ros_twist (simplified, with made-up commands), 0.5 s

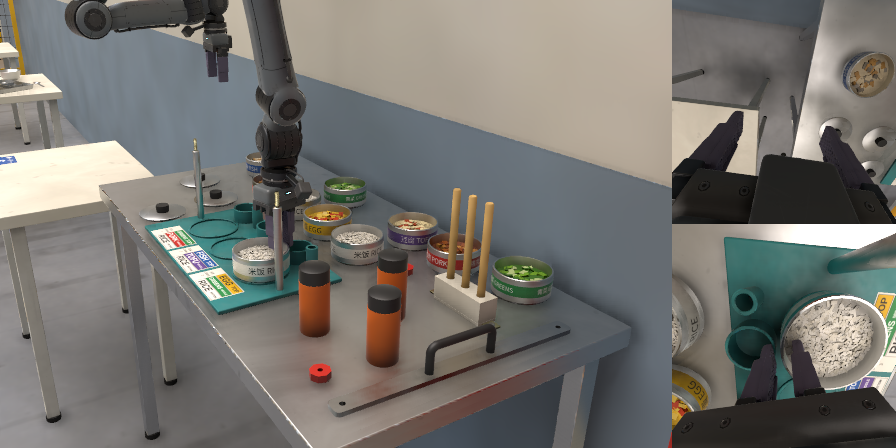R 110 -512 62, -1 0 -100, -95 -32 1, 21. L 257 296 259, 0 0 -100, 0 -100 0, 94. Base. Camera -343 -1613 583, 43 82 -38, 89 -46 0

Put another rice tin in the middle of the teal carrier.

right_twist: {linear: {x: 0.005, y: 0.000, z: 0.048}, angular: {x: 0.00, y: 0.00, z: 0.01}}
right_gripper: {position: 0.022}
left_twist: {linear: {x: 0.000, y: 0.000, z: 0.000}, angular: {x: 0.00, y: 0.00, z: 0.00}}
left_gripper: {position: 0.094}
cmd_vel: {linear: {x: 0.000, y: 0.000}, angular: {z: 0.000}}
